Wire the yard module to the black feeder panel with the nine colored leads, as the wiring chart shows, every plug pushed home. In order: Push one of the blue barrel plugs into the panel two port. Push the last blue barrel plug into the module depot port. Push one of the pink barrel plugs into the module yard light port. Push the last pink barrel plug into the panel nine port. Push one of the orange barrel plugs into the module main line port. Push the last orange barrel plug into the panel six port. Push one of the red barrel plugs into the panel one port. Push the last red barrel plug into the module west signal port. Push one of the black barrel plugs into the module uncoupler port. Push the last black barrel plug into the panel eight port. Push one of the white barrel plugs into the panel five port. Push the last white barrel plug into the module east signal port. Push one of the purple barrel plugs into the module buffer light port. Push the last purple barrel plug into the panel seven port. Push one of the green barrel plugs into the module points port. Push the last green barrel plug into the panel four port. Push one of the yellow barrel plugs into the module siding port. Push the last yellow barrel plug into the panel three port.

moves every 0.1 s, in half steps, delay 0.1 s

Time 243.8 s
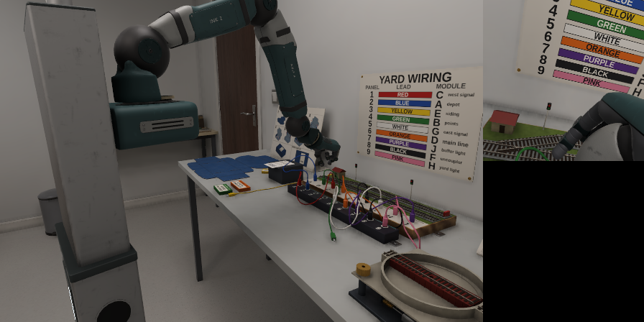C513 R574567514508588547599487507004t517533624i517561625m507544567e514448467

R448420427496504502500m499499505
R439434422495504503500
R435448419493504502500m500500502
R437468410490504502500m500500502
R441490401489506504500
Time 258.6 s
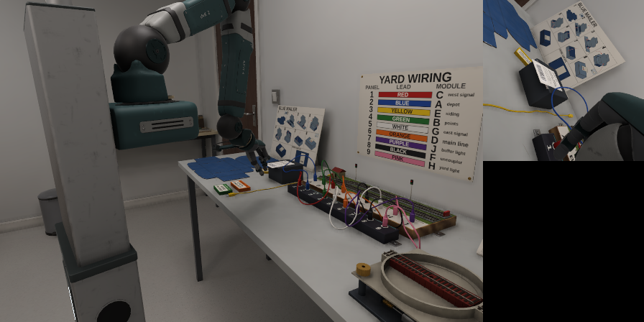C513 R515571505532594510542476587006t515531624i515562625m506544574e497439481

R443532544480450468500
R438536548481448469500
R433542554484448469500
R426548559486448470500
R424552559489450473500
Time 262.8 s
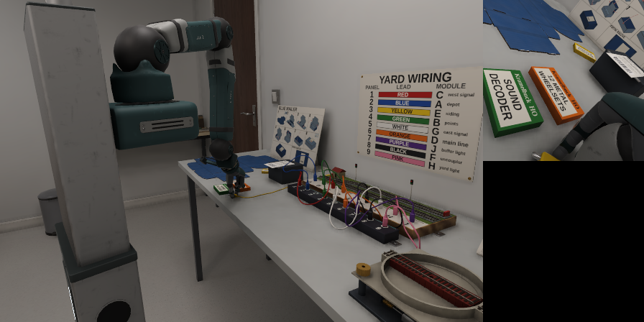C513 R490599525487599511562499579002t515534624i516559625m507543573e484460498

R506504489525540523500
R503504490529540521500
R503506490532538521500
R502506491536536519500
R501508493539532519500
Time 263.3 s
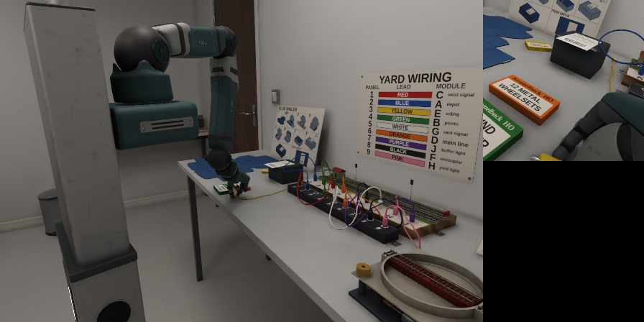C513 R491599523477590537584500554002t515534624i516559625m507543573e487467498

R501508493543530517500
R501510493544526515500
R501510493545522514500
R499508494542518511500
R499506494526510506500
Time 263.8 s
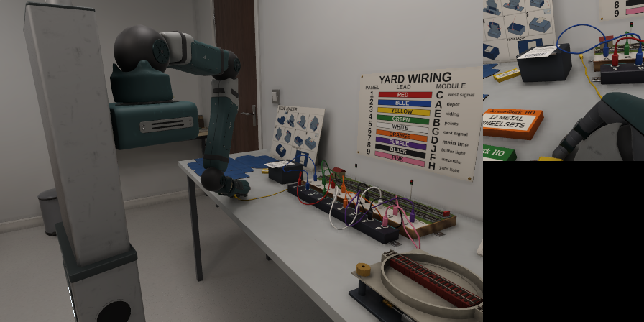C513 R491599523479563575596501527002t516534624i516559625m507543573e488485498

hold
R501502498503500500500
hold
R500500500
R500494500t499503499i501497499
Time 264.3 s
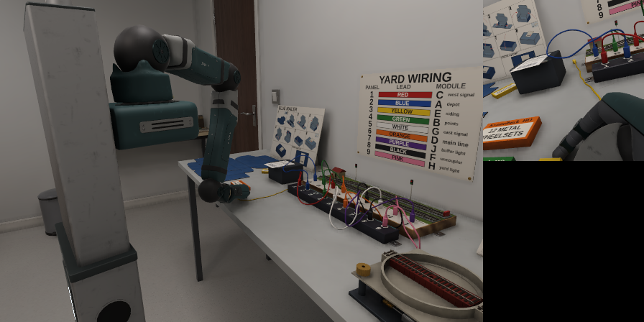C513 R491600522481553583597501522002t516534624i516559625m507543573e488492498

R500464500498498499500t499507498i501493498m500500498
R496430502494498498500i501494498m500500497
R485400503480490499500t500504499i500497499m500500497
R471386504464482499500t501505499i501496499m500500497
R459378506454476499500t501506499i501495499m500500497
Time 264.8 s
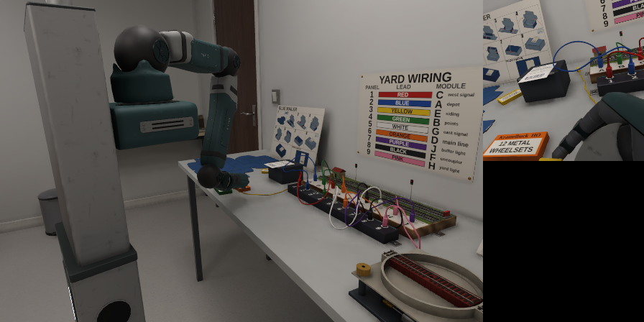C513 R490587522479558578597501525001t515535624i516558625m507543570e488476499

R453378503450470498500t501507498i501494498m500500497
R452380502450468498500i501493498m500500497
R450380501454466496500t500508497i501492497m500500497
R449380500460464496500i501492497
R449380500464462494500m500501498
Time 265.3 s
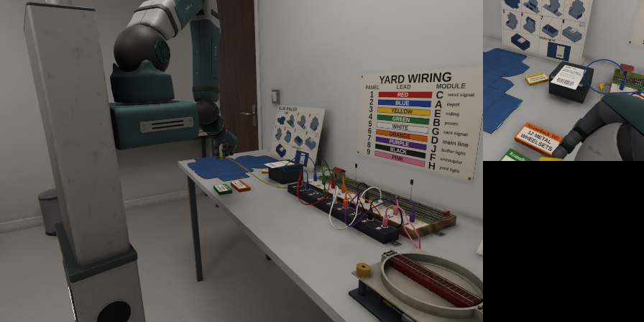C513 R478557521465584541588514546001t515535624i516558625m507544566e472422483

R448382497469460493500t501509498m500501498
R449382492474460491500
R456382485478460490500
R472384477480462489500
R510402462483470486500
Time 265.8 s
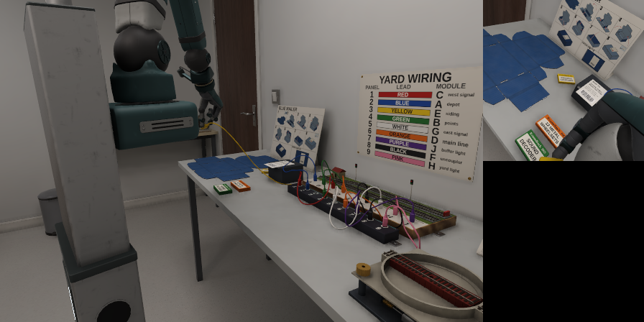C513 R467527517464593506570522568001t515535624i516558625m507545563e455397448

R550426448486480486500
R581458442487494487500
R599484441490504490500
R609498439492510488500
R611504433494510488500
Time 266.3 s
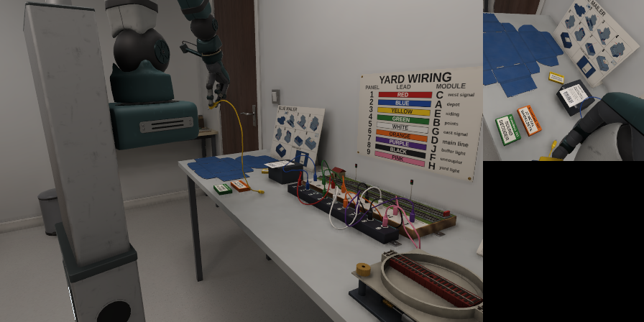C513 R480511504475596491564523573001t515535624i516558625m507545563e449394427

R612506426493512487500
R610508419493512487500
R607510417493512487500
R605512412494510485500
R603514411493508484500
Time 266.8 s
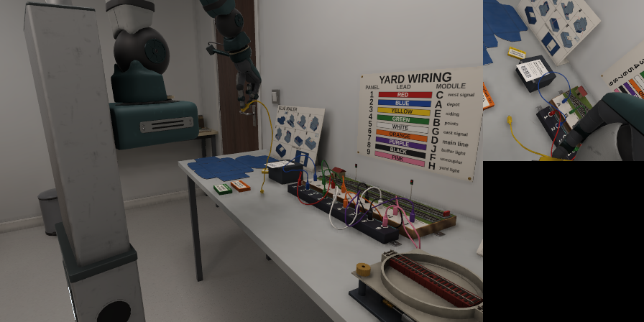C513 R506513486483598488573520565001t515535624i516558625m507545563e451394427

R605518415491506482500
R611524433491502482500
R616528453490496481500
R619532481491488480500
R619536509491482480500
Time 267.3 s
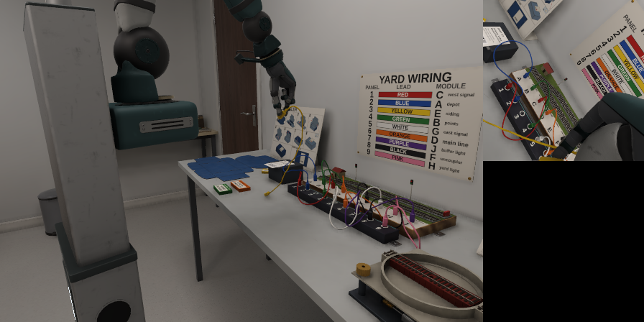C513 R533518470496598482578514561001t515535624i516558625m507545563e463395432

R614538534492478478500
R606538550492476478500
R602538562494474479500
R598538567494476479500
R598538570494476479500
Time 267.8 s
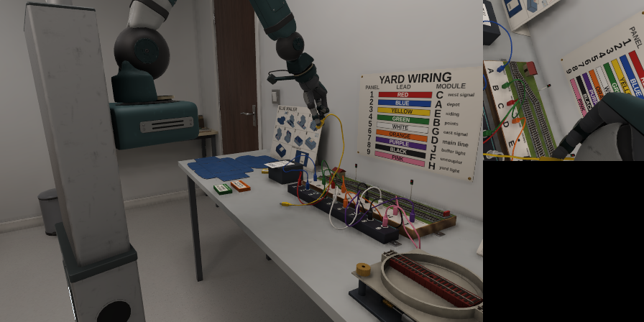C513 R561527478517596476566507575001t515535624i516558625m507545563e487405443

R597538571494476479500
R595538570494478479500
R595538570495480478500
R597538571495480478500
R595542570492480478500
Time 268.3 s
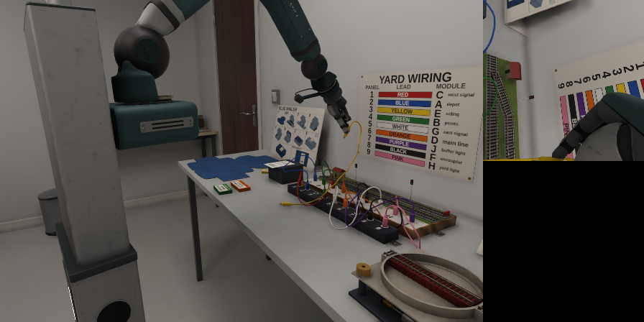C513 R587537496537590476551502586001t515535624i516558625m507545563e504422454

R589556562492480478500
R573572549493482477500
R530588517495486481500
R484598482496492486500
R450596454
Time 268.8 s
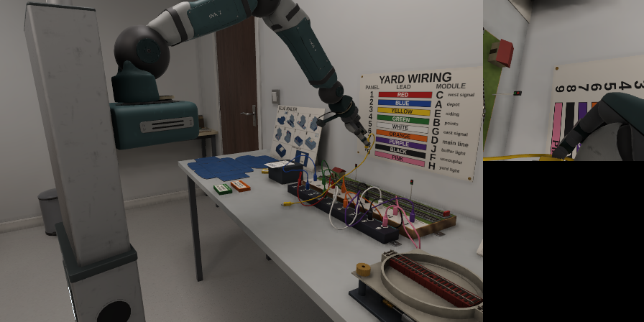C513 R607553508555580477538501593001t515535624i516558625m507545563e516445462

R437588444501502496500t501506498i501495499
R436584443t500505498i500496499m500500501
R444580449500502500500t501506498i501495499
R464572468t500505499i501495499
R486560486500500500500t500503499i501496499m500500502
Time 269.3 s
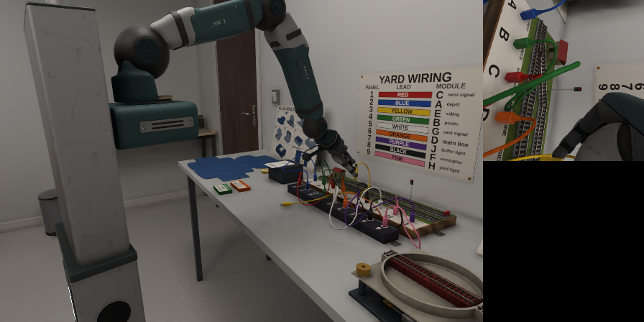C513 R592576495558578476538500593001t515535624i516559625m507545564e520453462

R498536496m500500503
R500514500500500500500
R500500500i500495499
hold
hold
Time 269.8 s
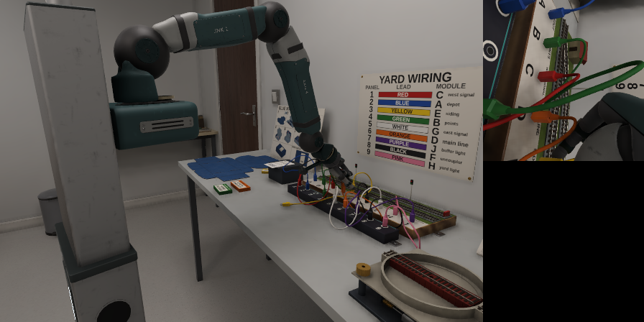C513 R590584493558578476538500592002t515535624i516558625m507545567e521459462

hold
R505504497514508489500
R509510492526514480500
R506514492524512483500t500505499i501495498m500499501
R505514497513506490500t500506499i501494498m500499500
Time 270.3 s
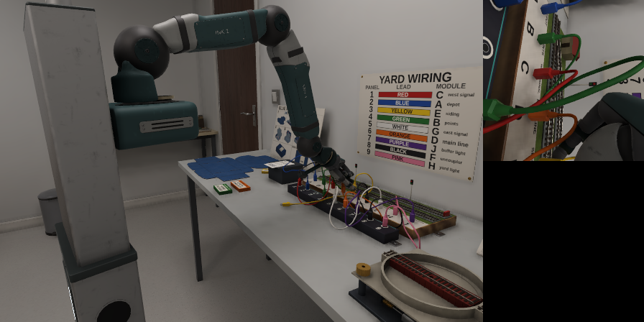C513 R591584493561576479541492591002t515534624i516558626m507545567e522463462

R501512498t500505499i501495499
R498510499i500496499
R497508500501500498500
Rm500500501
R499504502t501506498i501494498
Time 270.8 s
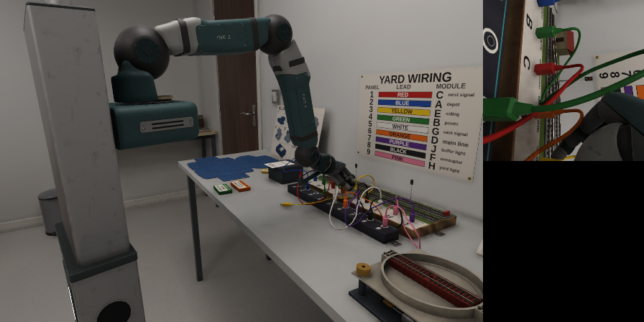C513 R592587492565574483544481588001t515534625i516558626m507544567e523467462

Rt501507498m499500500
Rt501508498i501493498m500501499
Ri501492498m500501498
Rt501510497i501490497m500500497
R500498500m500500497
